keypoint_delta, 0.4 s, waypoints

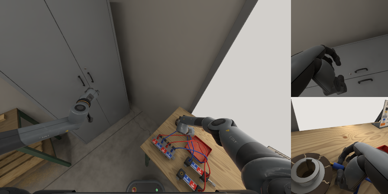R 375 854 407, 0 93 36, 99 5 -14, 1, tips 16 33 106, 25 58 109, 6 44 66, -13 40 58. L -380 452 466, -69 39 61, -59 19 -78, 14, tips 18 -25 108, 26 -68 109, 6 -44 75, -13 -40 67. Base. Camera 852, 0 71 70, 100 0 0

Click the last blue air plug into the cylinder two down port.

R500498500504500500496500501t503514494i499484490m500501498r500502498 L500500501498501496503499503t500500500i500500500m500500500r500500499 B500500500
